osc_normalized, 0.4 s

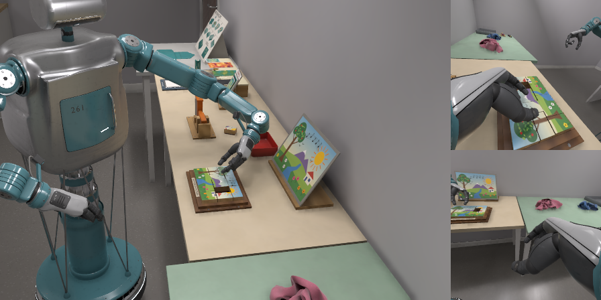R 498 -272 140, -20 54 -82, 94 34 0, 34, tips 15 13 124, 15 80 125, 6 44 74. L 521 257 70, -48 -61 -64, -79 62 0, 24, tips 15 -20 124, 15 -74 125, 7 -43 74. Base. Camera 1355 -783 842, -55 69 -47, 77 63 3

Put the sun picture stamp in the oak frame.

[0.000, 0.000, 0.000, 0.000, 0.000, 0.000, 0.30, 0.000, 0.000, 0.000, 0.000, 0.000, 0.000, 0.000, 0.000, 0.000, -0.152, 0.462, 0.057, 0.147, -0.095, 0.403, 0.14, 0.000, 0.043, 0.000, 0.000, -0.037, 0.000, 0.000, 0.000, 0.000, 0.001, -0.002, 0.000]
